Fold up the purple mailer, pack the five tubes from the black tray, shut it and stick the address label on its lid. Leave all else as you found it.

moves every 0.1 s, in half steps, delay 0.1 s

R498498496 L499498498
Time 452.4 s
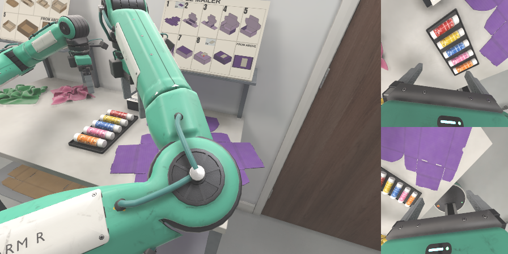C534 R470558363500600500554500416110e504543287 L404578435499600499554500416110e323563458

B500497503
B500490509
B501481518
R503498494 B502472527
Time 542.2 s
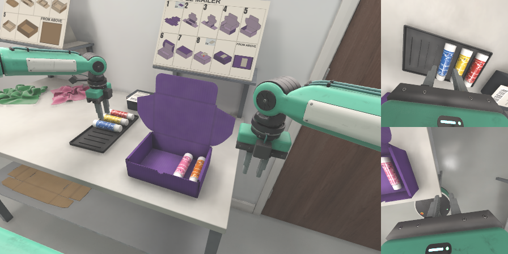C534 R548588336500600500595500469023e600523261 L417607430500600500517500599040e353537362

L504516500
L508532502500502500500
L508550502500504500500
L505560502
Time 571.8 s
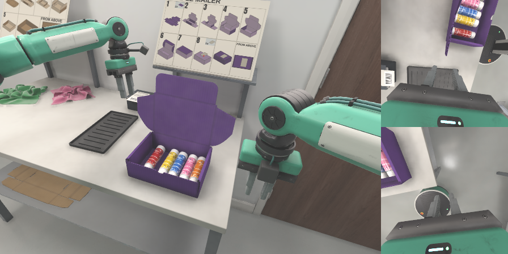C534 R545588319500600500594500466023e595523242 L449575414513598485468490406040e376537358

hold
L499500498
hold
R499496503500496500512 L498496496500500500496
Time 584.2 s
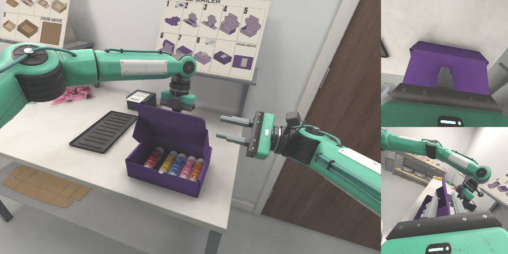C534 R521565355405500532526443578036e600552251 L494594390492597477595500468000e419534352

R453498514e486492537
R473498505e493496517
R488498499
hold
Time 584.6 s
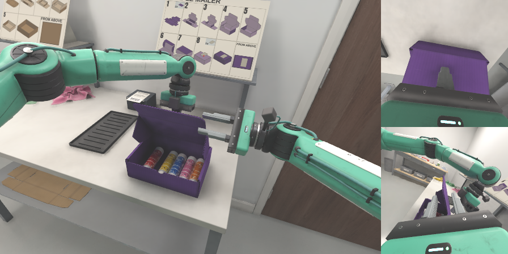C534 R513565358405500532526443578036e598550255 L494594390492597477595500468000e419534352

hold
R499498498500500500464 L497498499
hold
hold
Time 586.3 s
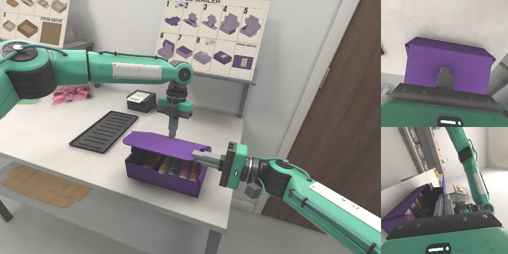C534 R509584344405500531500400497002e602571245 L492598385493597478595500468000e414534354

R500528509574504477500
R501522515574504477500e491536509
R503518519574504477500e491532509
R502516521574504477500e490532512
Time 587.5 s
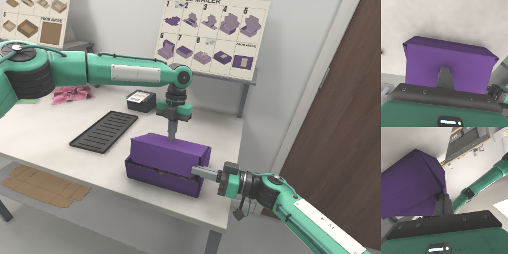C534 R510600348405500531470472409002e598589246 L492600383492597477595500468000e413534354

R496510500510502497500 L497510495
R496508500508502498500 L497510495
R496508500505500497500 L497510495
R496504500504500498500
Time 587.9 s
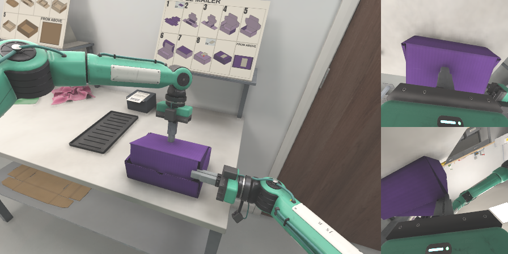C534 R510602347405500531469477408002e597591245 L492601383492597477595500468000e413534354

hold
hold
R496498500500502500515
R496498500500502500509
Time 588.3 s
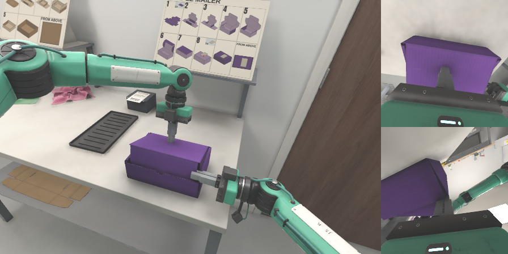C534 R510603347405500531470478407002e597591245 L492601383492597477595500468000e413534354

R498500501
hold
hold
R496500497
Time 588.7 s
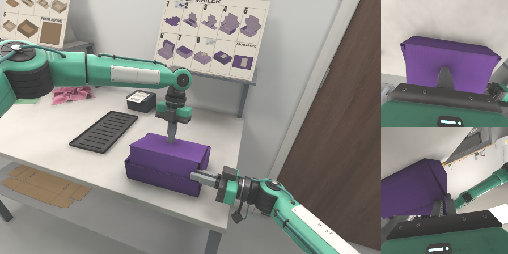C534 R510602347405500532469478407010e597591245 L491602383492597477595500468000e413534354

R496500493
R499500489
R506500486
R525500482
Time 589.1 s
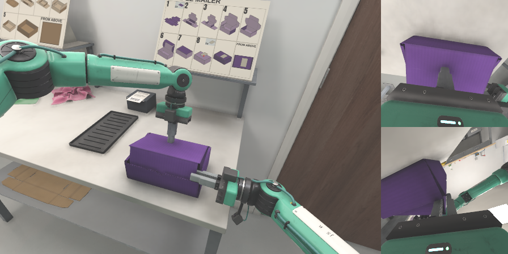C534 R511602346405500532469478407011e598591243 L492602382492597477595500468000e413534354

R543494479
R563472473e517468464 L497506499
R573448470 L495508496
R566444471 L495510496
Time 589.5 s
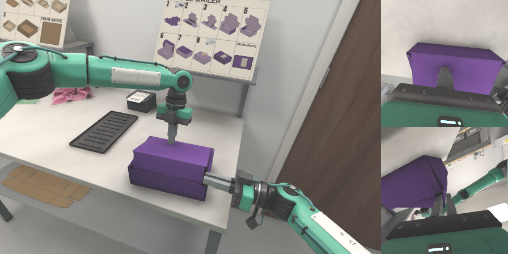C534 R523597340405500532469478408011e601585235 L492603382493597477595500468000e412534354

R550458478 L495514496
R528476489 L495518496
L495520496
L496518497
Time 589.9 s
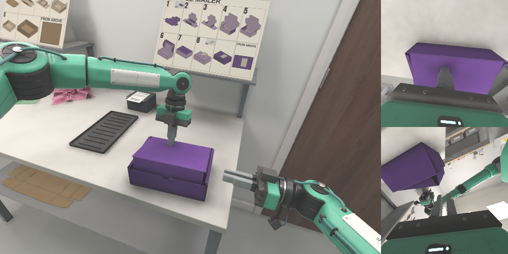C534 R530591337405500532469478408011e602581230 L492604382493597477595500468000e412535354

L496522497
L497520499
L496512500
L496512500
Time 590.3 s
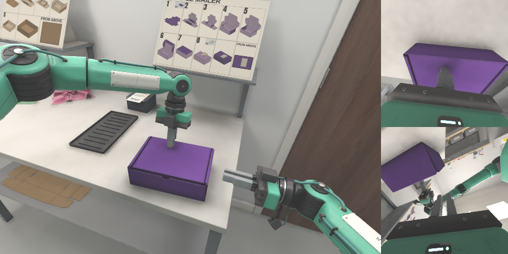C534 R530591337405500532469478408011e602582230 L491606382493597477595500468000e412536355

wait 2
R494498519499496485489 L496480500501500502534
R488496538498494467500 L490450507504504503500e504474491
R484490554499492451500 L464442539518522504500e493460490
R484488563498490442500 L437460570532540508500e477460492
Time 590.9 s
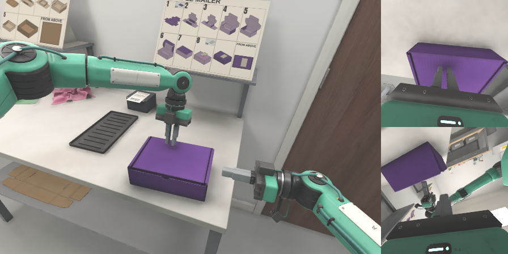C534 R529591343405515529469482407000e602577240 L490600384491598480594502465033e411531353

R485486569498488437500 L425484588540550511500e469468496
R488488570497490436500 L424502595543552513500e461476498
R489490569497490436500 L423506598545552512500e451482501
R490488566497490438500 L424504595545554512500e445484502
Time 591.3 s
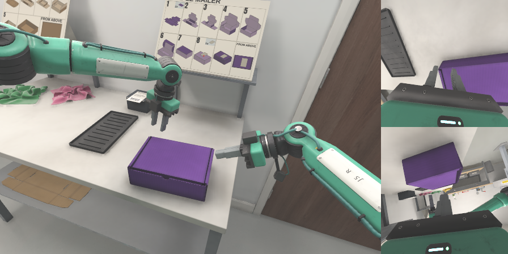C534 R527589358420557520471494404000e596561261 L475598403482597515574523437034e401524353

R493488558499492446500 L426504594545554512500
R494488544499494460500 L428504595545552512500e426512510
R496494522499496478500 L430502594544552510500e418526512
L430504594542552511500e408540511
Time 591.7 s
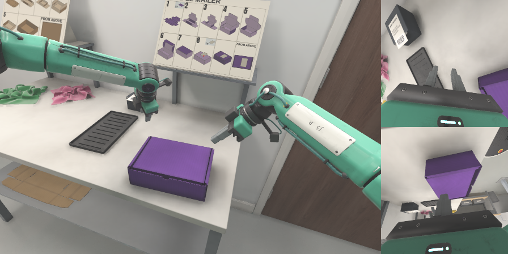C534 R526587370444582514477501403000e588550275 L457599427489583555538555426034e385525354

R501500497501500497500 L433510590545554512500e405560512
R499498498 L434518589545554512500e407568509
L433526590544552510500e415568502
L435528587544552510500e418582499
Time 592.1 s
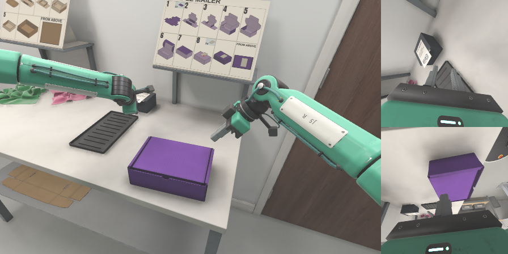C534 R526587370445582515477502403000e588550275 L445602444506564577508577436034e364537356

L445526570539544509500e436580498
L456522553529534507500e457560496
L477510528515520503500
hold
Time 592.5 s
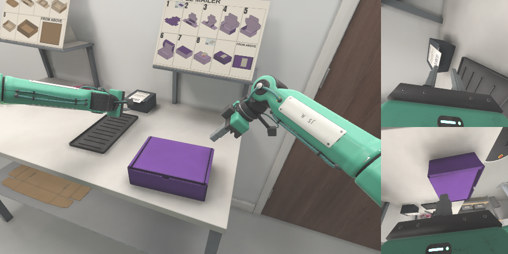C534 R526587370445582515477502403000e588550275 L434608459528545585486589458034e353548355

L501496497502500499500
L501498497
hold
hold
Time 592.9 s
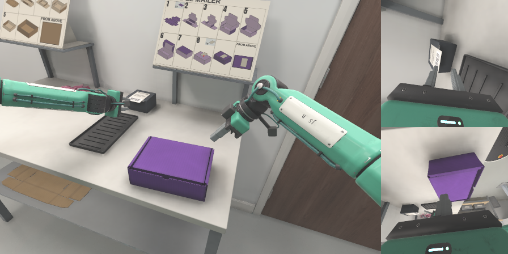C534 R526587370445582515477502403000e588550275 L434608459528544585486590458034e353549355

hold
R501500497
L501496497
hold
R500498496
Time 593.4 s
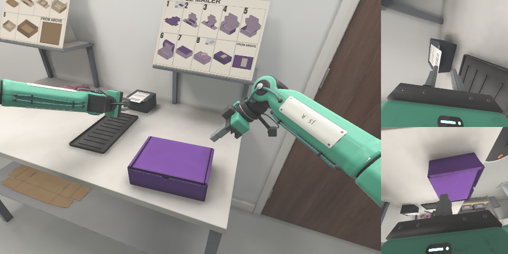C534 R526587370445582515477502403000e588550275 L434607459528544585486590458034e353549355

L501498497
hold
L503498505
L505500518
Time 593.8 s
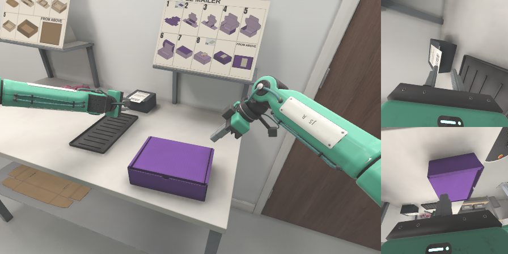C534 R526587370445582515477502403000e588550275 L435607459528544585486590458034e354549355

L507502530
L513502541
L513500541
L512498535
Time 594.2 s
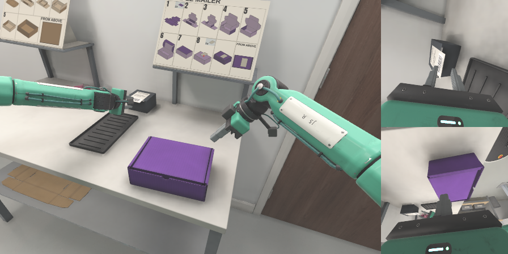C534 R526587370445582515477502403000e588550275 L437608468528544585486590458034e361550357

L507496521
L502496508
hold
hold
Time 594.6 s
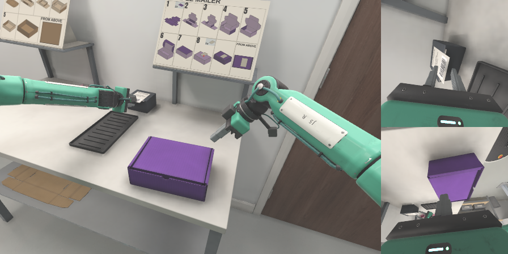C534 R526587370445582515477502403000e588550275 L438608471528544585486590458034e365550358

hold
L501498497500500500466
hold
hold
hold
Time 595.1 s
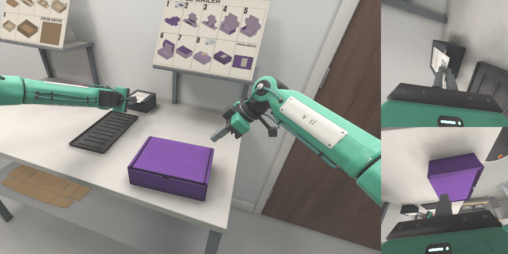C534 R526587370445582515477502403000e588550275 L438607471528543585486590459004e364550358

hold
hold
hold
hold
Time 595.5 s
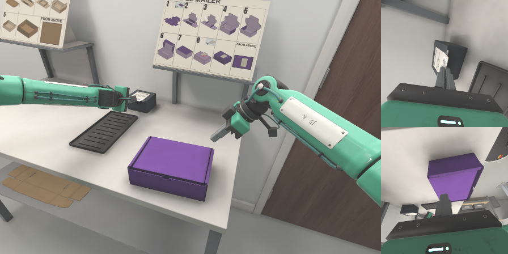C534 R526587370445582515477502403000e588550275 L438607471528542586487591460003e364551358

hold
hold
L499502498
L498492501
L500480504
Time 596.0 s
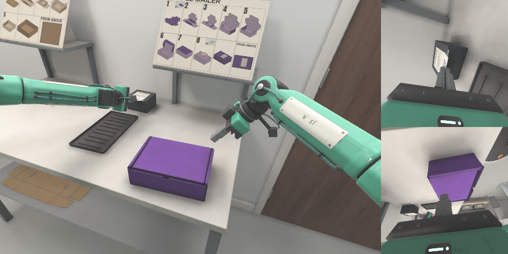C534 R526587370445582515477502403000e588550275 L439605471529542586487591460000e364550358

L502470508
L505454513e522480502
L505452513e519486501
L508444494e508476498
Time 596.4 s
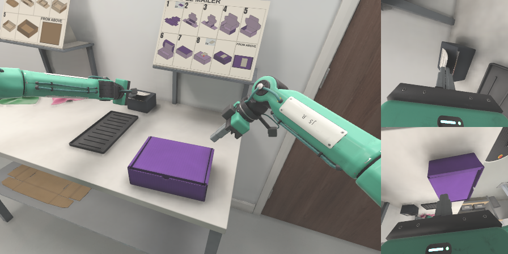C534 R526587370445582515477502403000e588550275 L439598474528544585486590458000e367545358

R499498498 L520428460e490456490
L533434426500498500500e479456486
L547462400e478474489
L558490387500498500500e490486494
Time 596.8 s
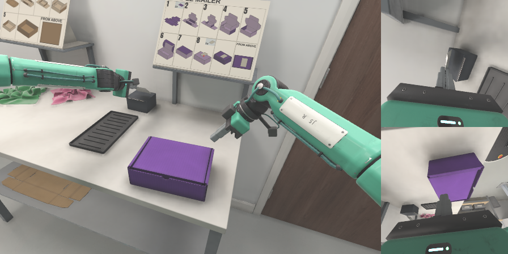C534 R526587370445582515477502403000e588550275 L446586461528544586487590458000e362537355

L561498386500496500500e501490497
L562496383e512490501
L561496381500498500500e519488501
L562496383500498500500e529484503
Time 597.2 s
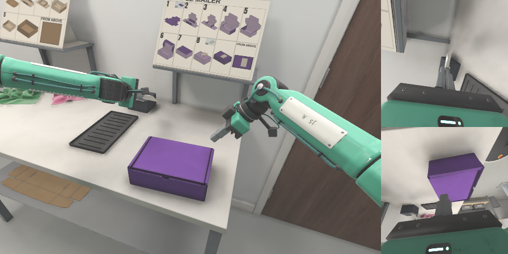C534 R526587370445582515477502403000e588550275 L459585436526544586488590458000e362533354

L562498383500498500500
L562498383500498500500
L560502384500498500500e556486507
L562504383500498500500
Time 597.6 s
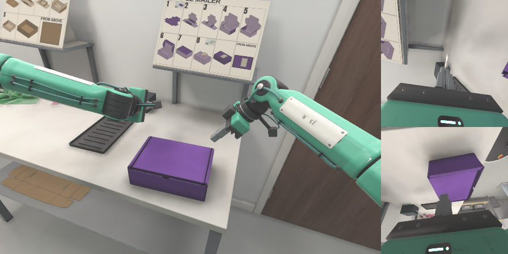C534 R526587370445582515477502403000e588550275 L474585408524544587488590458000e371530355

L562504383500496500500
L560504384
L560504384500498500500e593494500
L560504384500498500500e599492495
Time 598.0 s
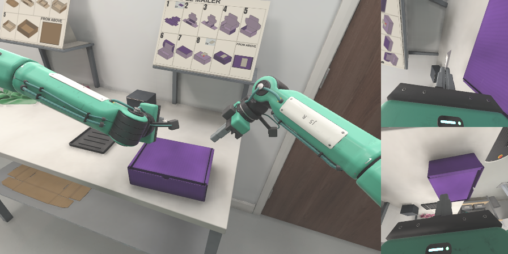C534 R526587370445582515477502403000e588550275 L485586386523544587489590458000e388528356

L560504384500498500500e604496490
L554504394e600490483
L544502413500498500500e586484479
L528500442
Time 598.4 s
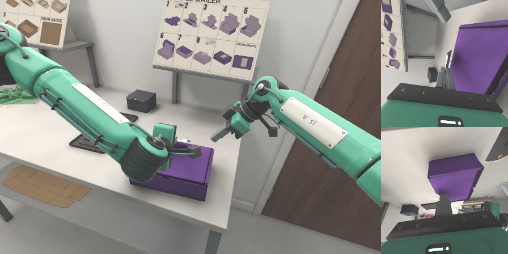C534 R527587370445582515477502403000e588550275 L498587362521543588489590458000e409525352

L509500475
L498500496
hold
hold
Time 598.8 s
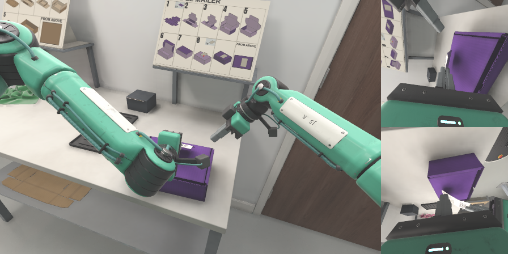C534 R526587370445582515477502403000e588550275 L499587361521543588489590458000e412525351

L499498498
R496498500 L499500498
R481504503 L498510501
R464512510 L497524504
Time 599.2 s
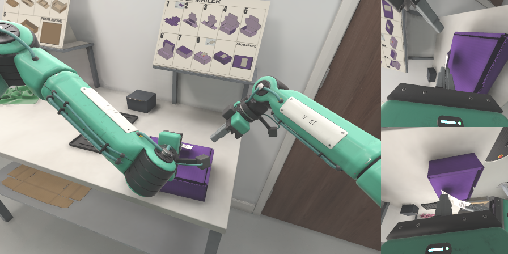C534 R525588370445582515477502403000e587550276 L499588361521543588489590458000e412526351

R448520517 L496536497
R436522521 L496544488
R432524521500502500500 L495548482
R435524519e470504537 L493546483e518526504
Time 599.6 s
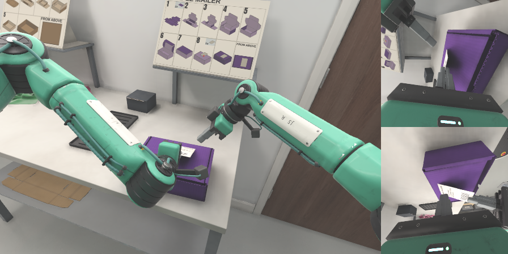C534 R513593375445582515476502403000e582552283 L498598359521543588489590458000e415532353

R450526513 L494538485e515524503
R465530507 L496528488e511522503
R474536502 L499516494e505512502
R479536502
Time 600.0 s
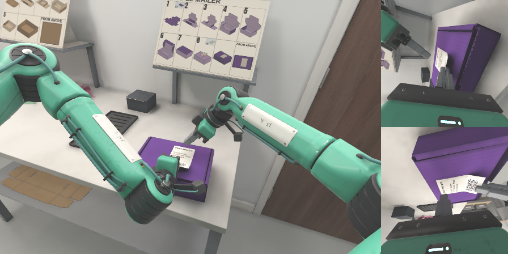C534 R505600377445582515476501403000e579554288 L498604357521543588489590458000e418535353

R485530501 L497500499
R491526500
hold
R497506499
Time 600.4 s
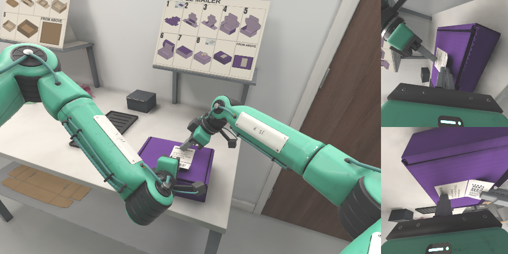C534 R503605378445582515476502403000e578556289 L498604357521543588489590458000e418535353

hold
hold
L497498499497500499514
L496496497497500499510
L497496495
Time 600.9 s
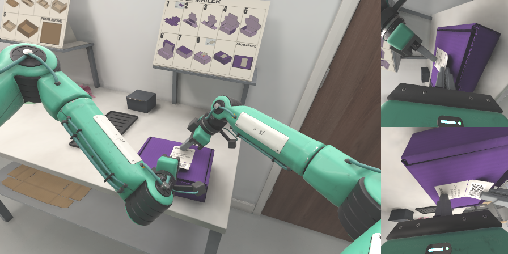C534 R503605378445582515476502403000e578556289 L498604357521543588490590458013e418535353

L492496489
L473482471494500501500
R497504499 L452470460488500504500
R497494499 L430468476480500506500e426470510
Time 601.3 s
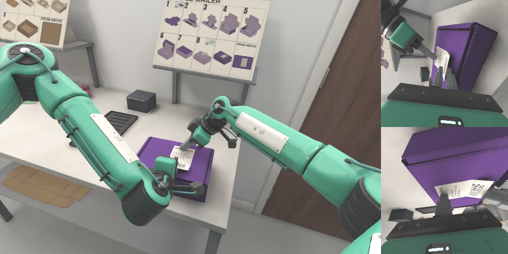C534 R503605378444582515476502403000e578556289 L494601353521546586489589455010e414533353

R497484495 L414468501473500505500e388466512
R490482473 L407466513472500506500e368476512
R487492455 L409464512472500506500e368482503
R492510464 L423470509476500506500e386486495
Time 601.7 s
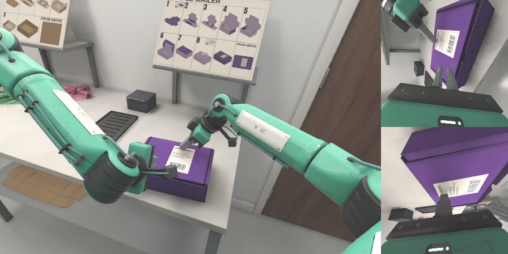C534 R502603374445582515476502403000e580555286 L476595353519563576485578439010e388527355

R497520486 L443478508482500505500
R501518497 L469490505488500504500
R502504499 L489496501
R502494499 L499498498500498500500
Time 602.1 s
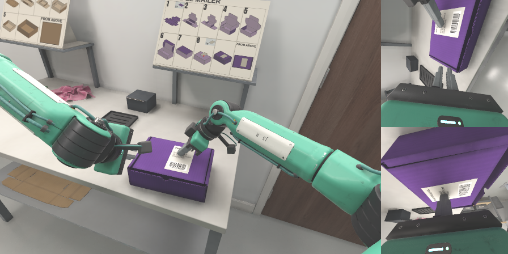C534 R501605371445582515476502403000e581556285 L466591354517572567482569430010e376525354

R499484494
R492482472
R489494454
R492510464 L499498498
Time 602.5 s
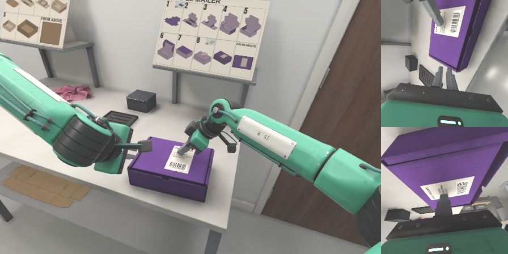C534 R500603368445582515476502403000e583555282 L466591354516572568483570430010e376525354

R497520486
R499516498
R500504500
R500494500
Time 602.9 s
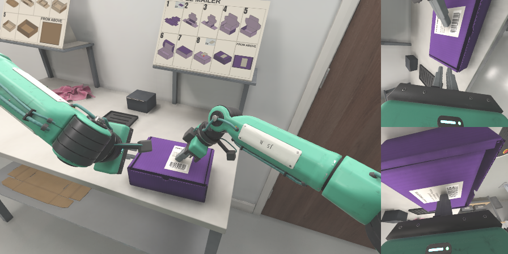C534 R500605365445582515476502403000e584556281 L466591354516572568483570430010e376525354

R497484495
R492484472e508488489
R489494454e513490482
R492508464e510498485
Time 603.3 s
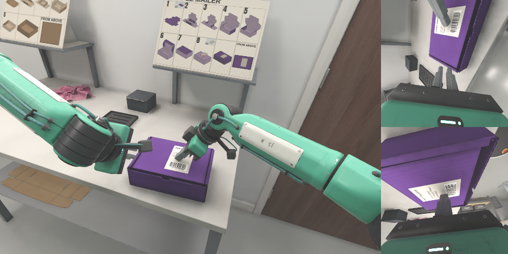C534 R499603361445582515476502403000e586553279 L466591355516572568483570430010e376525354

R495520487
R497516499
R500506500
hold
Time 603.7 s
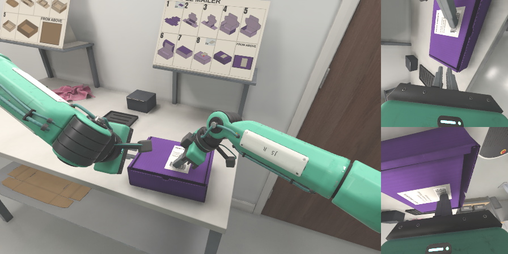C534 R498605358445582515476502403000e586554278 L466591354516572568483570430010e376526354

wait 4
L498500501
hold
hold
L499498498
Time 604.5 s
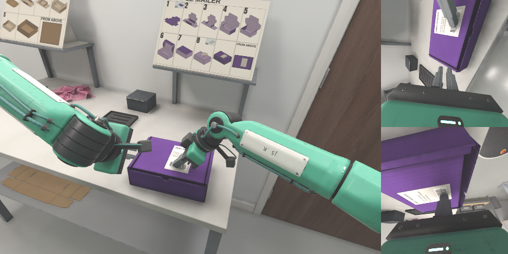C534 R498605358444582515476502403000e586554278 L466591355516572568483570430010e376526354

hold
R504492498500500500540 L488494502496500500540
R513466495500500500540 L465486512486500503540
R533442489500500500540 L440476519476500506540
R563432482499500498540 L421468522470500507539e390500473
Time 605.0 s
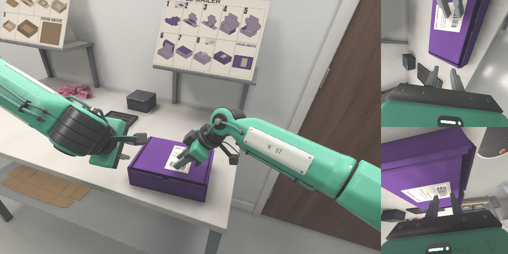C534 R502599357444582515476501403048e588552275 L459589357514579560481562424050e365526352

R585436477 L412464527466500509500e389504466
R598444475 L410464527464500508500e397512464
R600448474 L420468525466500509500e420514468
R598448475 L434474521472500508500e444512476
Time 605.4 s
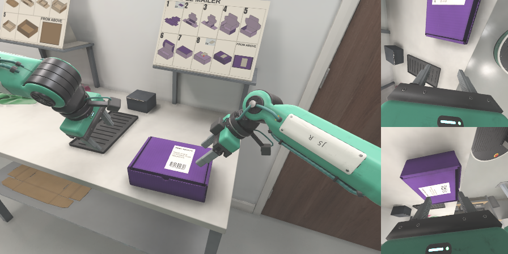C534 R522587352445582515476502403069e595549262 L441581363510592538478539411070e343528345

R598448475 L456482515482500505500
R600448476 L480490506
R590454477 L495496498
R574462481
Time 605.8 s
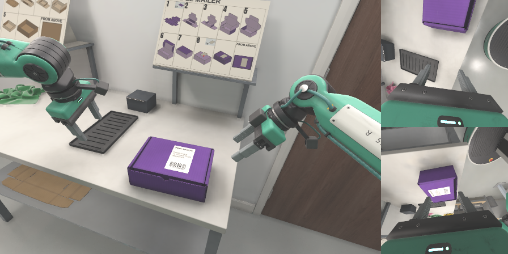C534 R544575346444582515476502403069e599548252 L435579365508595530477531408070e338529342

R547474486e504488482
R519488492e501490493
R501496497e499500503
hold
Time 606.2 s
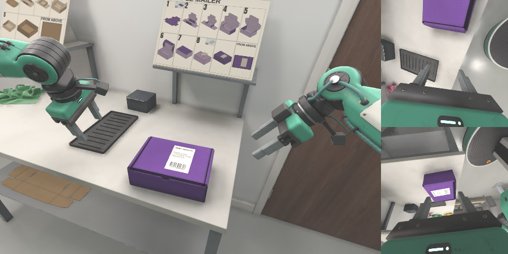C534 R549573345445582515476501403069e600547249 L435579365507595531477531408070e338529342

hold
hold
hold
R499498498
